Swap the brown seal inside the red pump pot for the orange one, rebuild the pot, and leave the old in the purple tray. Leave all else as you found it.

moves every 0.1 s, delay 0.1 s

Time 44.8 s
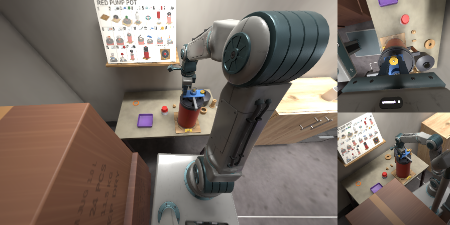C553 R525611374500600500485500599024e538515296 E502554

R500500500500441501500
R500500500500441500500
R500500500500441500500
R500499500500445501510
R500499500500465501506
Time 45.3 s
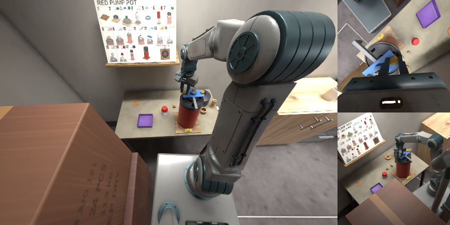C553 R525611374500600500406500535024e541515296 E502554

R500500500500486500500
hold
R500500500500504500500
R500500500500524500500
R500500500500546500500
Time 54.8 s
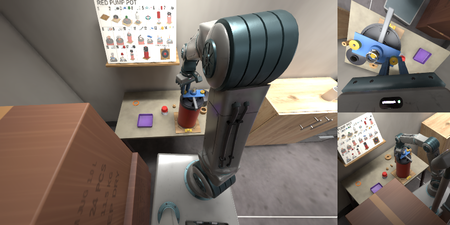C553 R525611374500600500415500447022e528515295 E502554

hold
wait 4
R500499500500476500500
R500499500500452500500
R500499500500442500500
R500499500500442500500
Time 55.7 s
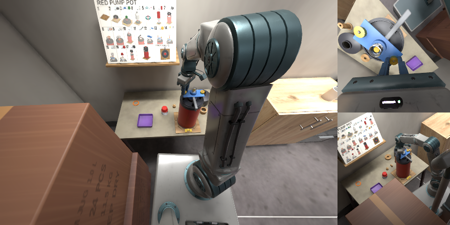C553 R525611374500600500455500411022e530515295 E502554

R500499500500441501500
R500499500500441501500
R500499500500441500500
R500499500500441500500
R500499500500441501500
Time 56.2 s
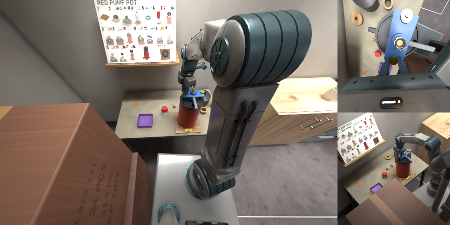C553 R525611374500600500557500418022e532514295 E502554

R500499500500441501500
R500499500500441500500
R500499500500441500500
R500498500500441501500
R500498500500440501500
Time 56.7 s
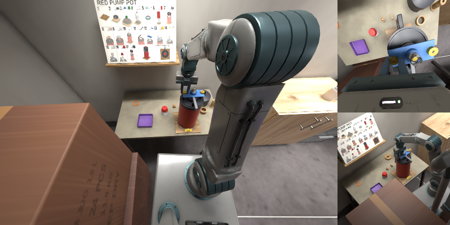C553 R525611374500600500599500510022e535514295 E502554

R500499500500440500500
R500499500500441500500
R500498500500441500500
R500498500500441500500
R500498500500441500500
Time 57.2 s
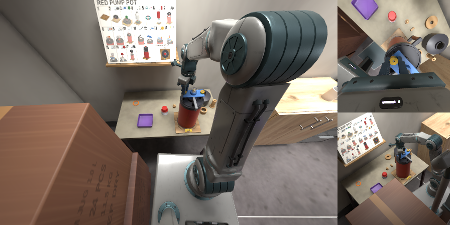C553 R525611374500600500538499593022e537514295 E502554

R500498500500441500500
R501499499499441500500
R501500499500441500500
R500500500500441501500
R500499500500441501500
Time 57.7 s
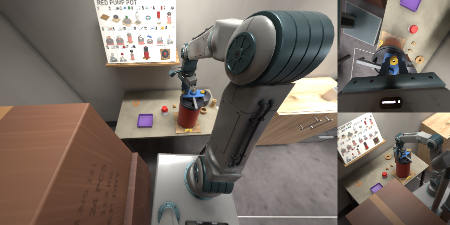C553 R525611374500600500437500577022e539514296 E502554

R500500500500441500500
R500500500500445500500
R500500500500465500500
hold
R500500500500498500500
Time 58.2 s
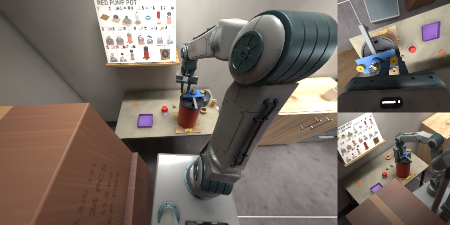C553 R525611374500600500401500514022e541515296 E502554

hold
hold
R500498500
R500496500
R500495500
R500496500
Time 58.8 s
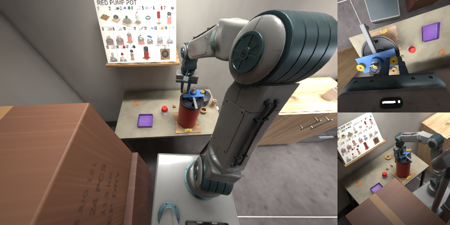C553 R525609374500600500401500514022e541514296 E502554

hold
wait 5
R501500499
hold
R500500500
hold
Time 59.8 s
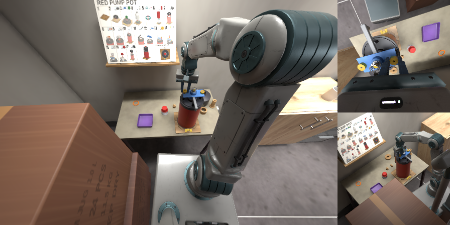C553 R525609374500600500401500514022e541514295 E502554

R500498500
R500489500
R501479499
R504476495500503501500
R509480489500509501500
R519487478500518500500
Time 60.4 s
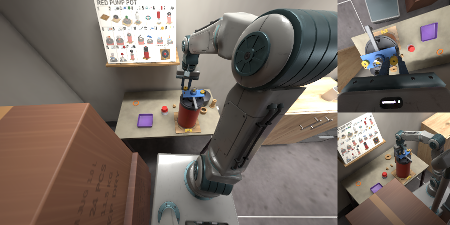C553 R526601372500600500402500517022e541513290 E502554

R530495468499527499500
R537506465499536500500
R540517469500542500500
R539527475500546499500
R537533480499548499500
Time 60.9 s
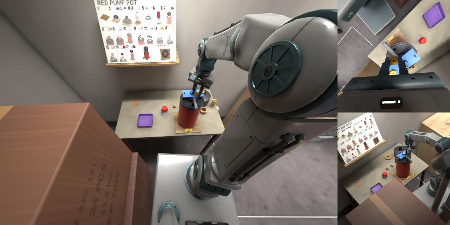C553 R543604357500600501429499570022e540510276 E502554

R533536486499548500500
R531537491500549500500
R528538494500549499500
R526539495500549499500
R525539498500549499500
